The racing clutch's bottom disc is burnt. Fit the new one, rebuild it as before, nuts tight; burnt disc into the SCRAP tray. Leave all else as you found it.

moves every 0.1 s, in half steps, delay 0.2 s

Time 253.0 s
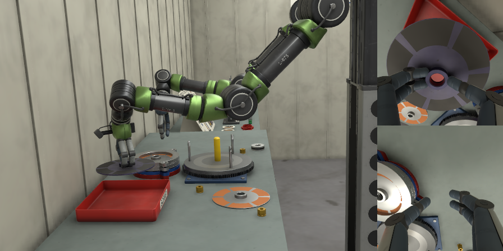C512 R466601706499600497514503599036t500472646i512526647m488526647e555555709 L442599580502600496463505593030t500520628i512473631m488473631e534550578

L504534504
hold
hold
hold
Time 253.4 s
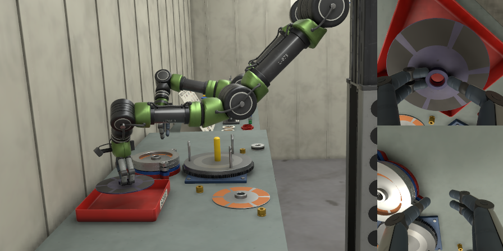C512 R467601706499600497514503599036t500472646i512526647m488526647e555555709 L442611580502600495463505593030t500520628i512473631m488473631e534550578

hold
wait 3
L504490502
hold
hold
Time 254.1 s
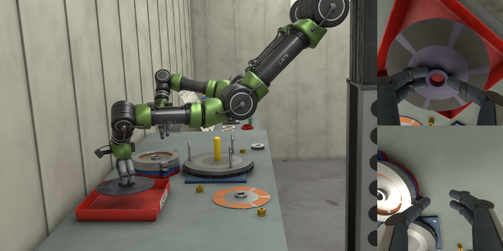C512 R467601706499600497514503599036t500472646i512526647m488526647e555555709 L442612580502600495463505593030t500520628i512473631m488473631e534550578

L504492502
Lt500483491m500520488
hold
hold
L504516502
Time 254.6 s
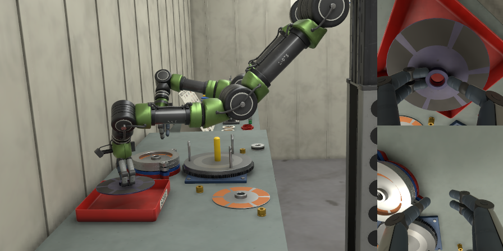C512 R467601706499600497514503599036t500472646i512526647m488526647e555555709 L442612580502600495463505593030t500520628i512473631m488473631e534550578

L504538502
L504554502
L502556502
L502546502
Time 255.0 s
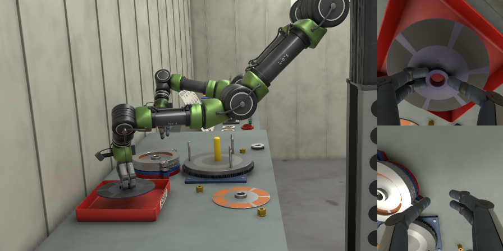C512 R467601706499600497514503599036t500472646i512526647m488526647e555555709 L442616580502600495463505593030t500520628i512473631m488473631e534550578

L504532502502500502500
L504522502504500502500
L504516500
L504510500
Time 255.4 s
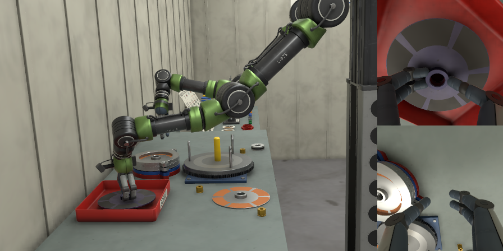C512 R466601706499600497514503599036t500472646i512526647m488526647e555555709 L442624580502600496463504593030t500520628i512473631m488473631e532548578

hold
hold
hold
hold
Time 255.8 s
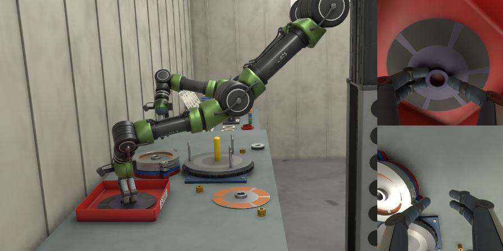C512 R467601706499600497514503599036t500472646i512526647m488526647e555555709 L442627580501600497463503593030t500520628i512473631m488473631e531547577

L504496502t500491497i500511495m500511495
Lt500500501i500501500m500501500
L504496502500500500500t500502500i500499500m500499500
Lt500503500i500497500m500497500
Lt500503499i500496499m500496499
Lt500509499i500494501m500494502
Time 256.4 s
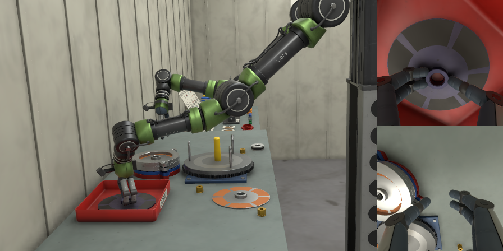C512 R467601706499600497514503599036t500472646i512526647m488526647e555555709 L442627580501600498463503593033t500522629i512472632m488472632e531547577

Lt500508500i500497500m500496501
Lt500506501i500500499m500500499
L504484502500498500500i500502499m500502498
L504460502
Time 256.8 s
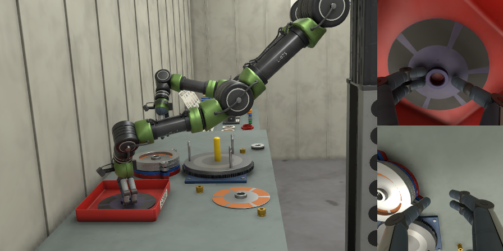C512 R467601706499600497514503599036t500472646i512526647m488526647e555555709 L442627580501600497463503593046t500529628i512467632m488466633e531547577

L506436502500494502500
L506416500500492502500m500501500
L528420500502490500500
L564436501502490500500
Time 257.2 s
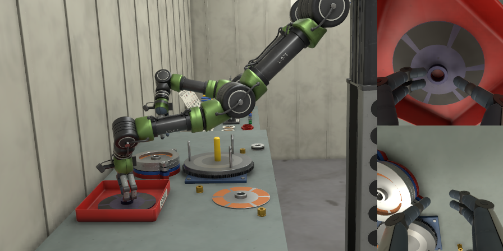C512 R467601706499600497514503599036t500472646i512526647m488526647e555555709 L442622580501600498462503592046t500532629i512469631m488468631e533549578

L602462502502490500500
L629480502500490500500
L643490501500490500500
L646496500500490500500
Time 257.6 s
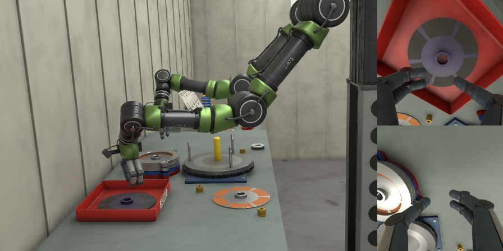C512 R467601706499600497514504599036t500472646i512526647m488526647e555555709 L449611580500600498457502590046t500532629i512469631m488469631e543558579

L648500500502490498500
L648500500502490498500
L646500500502490498500
L646500500500490500500
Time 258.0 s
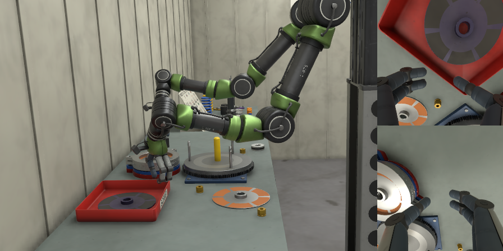C512 R467601706499600497514504599036t500472646i512526647m488526647e554555709 L472610581500600499452501588046t500532629i512469631m488469631e564571581

L646500500500488500500
L647500502500490500500
L647498502502490498500
L645498503502490498500
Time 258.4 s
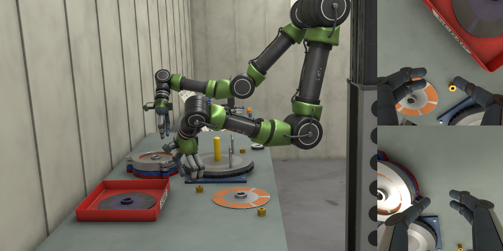C512 R467601706499600497514504599036t500472646i512526647m488526647e554555709 L495611581499600499447500585046t500532629i512469631m488469631e586578584

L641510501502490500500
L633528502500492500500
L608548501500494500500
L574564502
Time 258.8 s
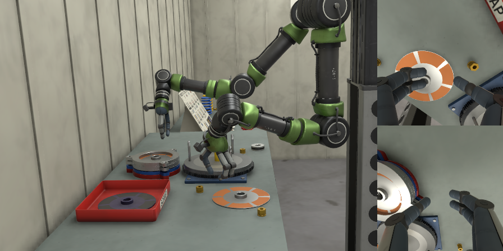C512 R467601706499600497514504599036t500472646i512526647m488526647e554554709 L518611581499600500442500582046t500532629i512469631m488469631e608579590

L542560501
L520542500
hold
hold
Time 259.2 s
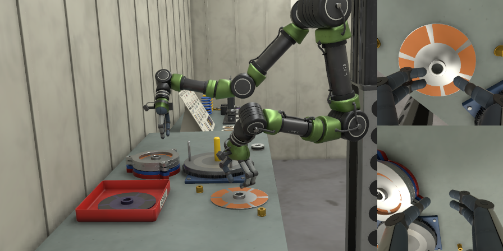C512 R467601706499600496514504599036t500472646i512526647m488526647e554554709 L532619581499600500440499580046t500532629i512469631m488469631e623576596

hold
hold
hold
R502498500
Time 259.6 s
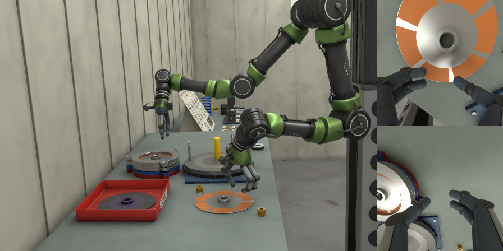C512 R467601706499600497514504599036t500472646i512526647m488526647e554554709 L532622581499600500440500580046t500532629i512469631m488469631e624576596

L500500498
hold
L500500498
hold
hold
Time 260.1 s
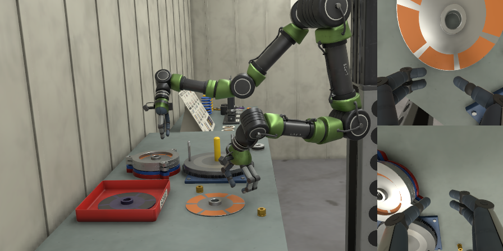C512 R467601706499600497514504599036t500472646i512526647m488526647e554554709 L532622581500600500440500580046t500532629i512469631m488469631e624576596

L496476496
L485452491
L456442475
L426452458
L403480445
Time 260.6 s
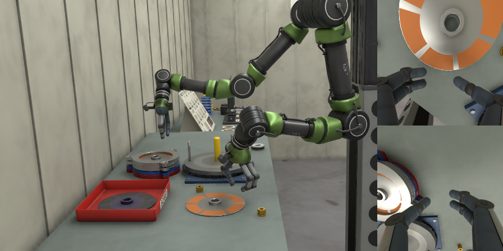C512 R467601706499600497514504599036t500472646i512526647m488526647e554554709 L531620581500600500440500580046t500532629i512469631m488469631e623576596

L397508442
L418538454
L447554470500500500500
L477544486
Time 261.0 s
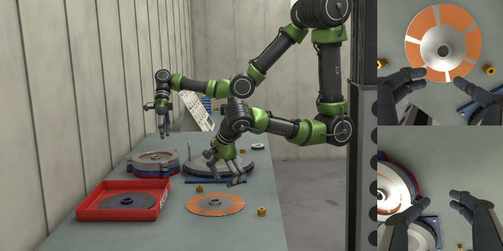C512 R467601706499600497514504599036t500472646i512526647m488526647e554554709 L520615575500600500440500580046t500532629i512469631m488469631e607579590

L494526494
hold
hold
hold
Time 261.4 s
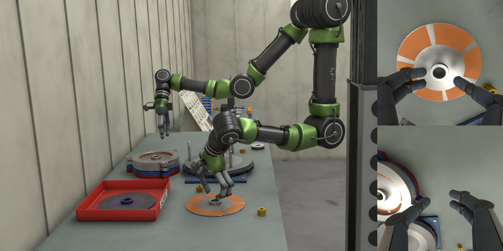C512 R467601706499600497514503599036t500472646i512526647m488526647e554555709 L511622570500600500440500580046t500532629i512469631m488469631e601579588

hold
L502510502
L502520502
L502526502
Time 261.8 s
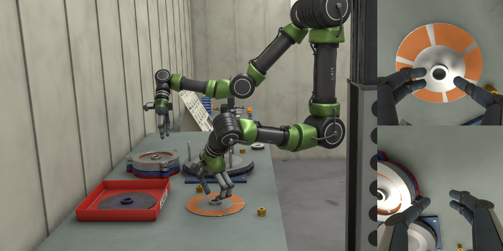C512 R467601706499600497514504599036t500472646i512526647m488526647e554554709 L511623569500600500440500580046t500532629i512469631m488469631e601579588

L500524500
L502522500
L500518500
L502512500
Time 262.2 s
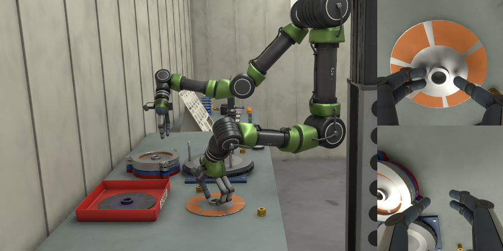C512 R467601706499600497514504599036t500472646i512526647m488526647e554554709 L511627570500600500440500580046t500532629i512469631m488469631e602579588

Lt500501500
Lt500501501
L502506500
Lt500501501
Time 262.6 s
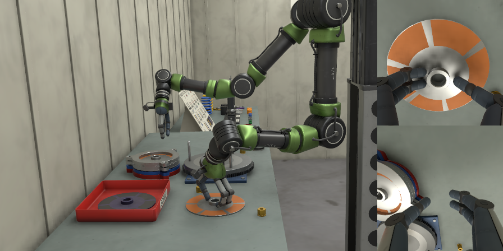C512 R467601706499600497514504599036t500472646i512526647m488526647e554554709 L511628570499600500440499580045t500531629i512469631m488469630e602579588

Lt500502501
Lt500497501i500504500m500504500
Lt500496501i500505500m500505500
Li500505500
Lt500496501i500505500m500500501
Lt500496501i500499500
Lt500496501i500499500
Lt500496501
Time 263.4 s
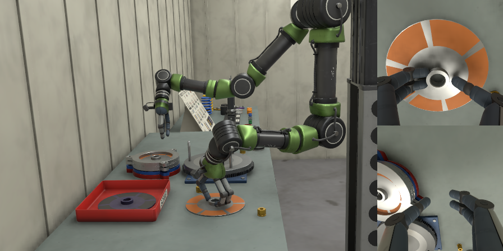C512 R467601706499600497514504599036t500472646i512526647m488526647e554554709 L511628570499600501440499580038t500527629i512474631m488472631e602579588

Lt500496501
Lt500496501
Lt500500501i500501500m500501500
Lt500492496i500508497m500508497
Lt500484490i500514494m500515494
Lt500478485i500518492m500519491
L504498500
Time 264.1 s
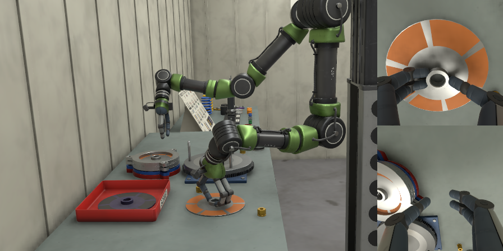C512 R467601706499600497514504599036t500472646i512526647m488526647e554554709 L511628570499600500440499580032t500522628i512474630m488473630e602579588

L504488500498500498500i500518493m500519492
L504480500496500496500t500480487
L502470500494500496500t500480488i500518492
L502458500494500496500
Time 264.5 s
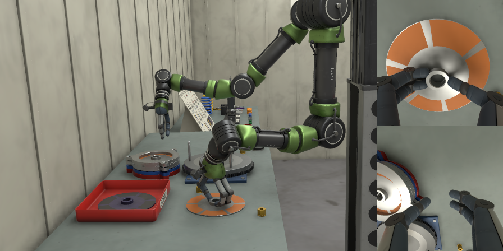C512 R467601706499600497514504599036t500472646i512526647m488526647e554554709 L511628570501600499440501580030t500521627i512474630m488473630e602579588

L502446500t500482490i500519491m500521490
L502422502
L502400500
L502378500
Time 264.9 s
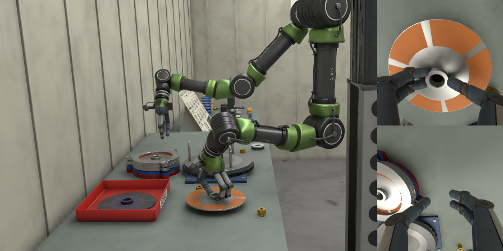C512 R467601706499600497514503599036t500472646i512526647m488526647e554555709 L511622570503600496440505580030t500520626i512474631m488472631e601579588

L502366504
L504364520500502500500
L507376544500506498500
L510408579500512498500
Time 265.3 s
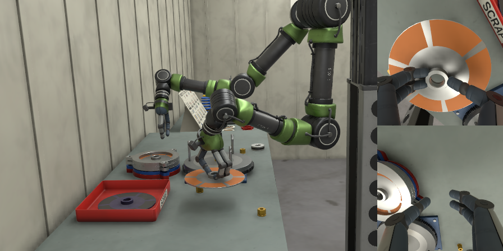C512 R467601706499600497514503599036t500472646i512526647m488526647e554555709 L511604570502600496440505580030t500520627i512474631m488472631e597579586

L515444611500520500500
L516474631500524500500
L519488641500526500500
L517494645500526500500t500483491i500519490m500521489
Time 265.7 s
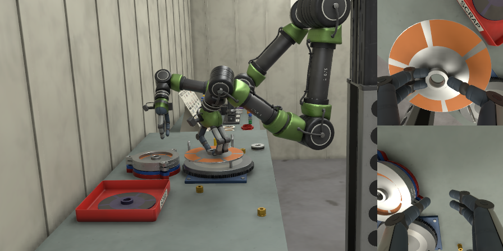C512 R467601706499600497514503599036t500472646i512526647m488526647e554554709 L512590582503600496446505584030t500520627i512474631m488472631e592579586

L517496645500526500500
L517496645502526500500
L519496645502526500500
L518496647502526500500
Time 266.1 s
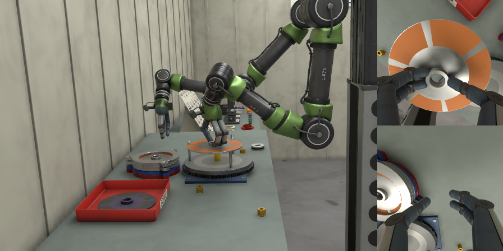C512 R467601706499600497514503599036t500472646i512526647m488526647e554555709 L515590605502600494458506591030t500520627i512474631m488473631e594579588

L520496647502526500500
L518496647502526500500
L519496645502526500500
L517496637502524500500
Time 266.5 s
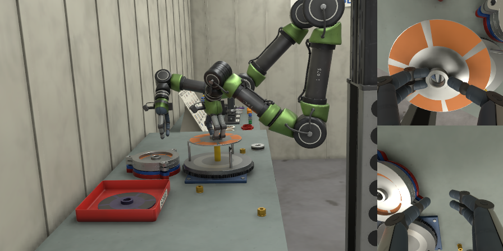C512 R467601706499600497514503599036t500472646i512526647m488526647e554555709 L517590628501600494472506596030t500520627i512474631m488473631e592579591

L516498625502522500500
L512506595502516500500
L509514565502510500500
L507514534502506500500
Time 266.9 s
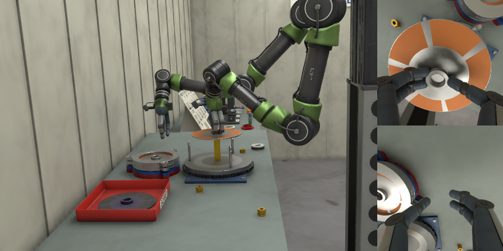C512 R467601706499600497514504599036t500472646i512526647m488526647e554555709 L519590649501600494484506599030t500520627i512474631m488473631e586578596

hold
L502500504
hold
Lt500483492i500519489m500521488
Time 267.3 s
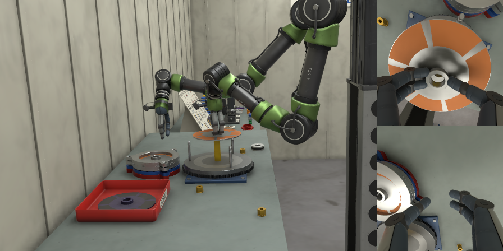C512 R467601706499600497514504599036t500472646i512526647m488526647e554555709 L520593655501600495488505599030t500520627i512474631m488473631e585577598

hold
L502496500
L502500500498500502500
L502506502
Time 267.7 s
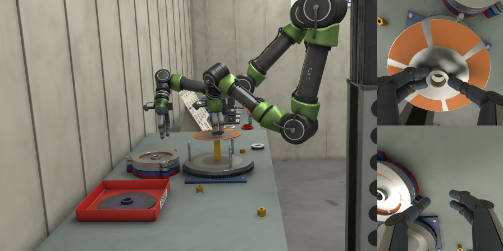C512 R467601706499600496514504599036t500472646i512526647m488526647e554555709 L520593655501600495488505599030t500521628i512474631m488473631e585577598

L502510502498500502500
L502512502
L502514500
L502516500
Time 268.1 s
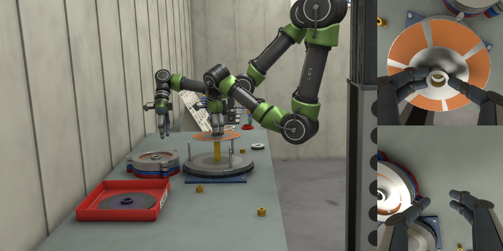C512 R467601706499600497514504599036t500472646i512526647m488526647e554555709 L520594656500600494488506599030t500521628i512474631m488473631e586577598

L502516500
L502518500
L502526502
L502532502
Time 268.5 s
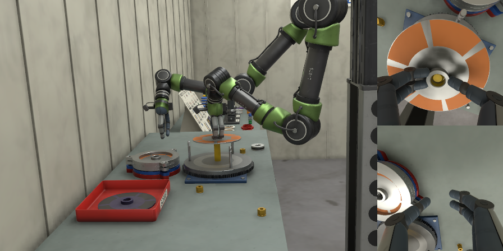C512 R467601706499600497514504599036t500472646i512526647m488526647e554555709 L520597656500600494488506599030t500521628i512474630m488473631e587578598

L502538502
L502540502
L502542502
L502542502
